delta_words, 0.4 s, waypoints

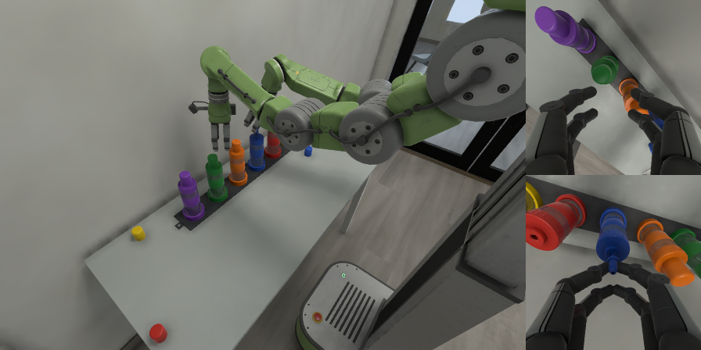R -28 547 858, -34 93 17, -41 2 -91, 5, tips 19 -10 146, 18 11 145, -18 5 144, -18 -6 144. L -126 512 702, -3 100 -2, -9 2 100, 48, tips 18 32 146, 18 -32 147, -18 -31 147, -18 31 147. Base. Camera 1507, 2 69 73, 100 -2 0

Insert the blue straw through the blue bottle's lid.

R down 14 tipaway 0 close 5t500515493i500478488m500482490r500518490 L right 0 tipaway 0 close 1t500500500m500500500r500500500 B500500500
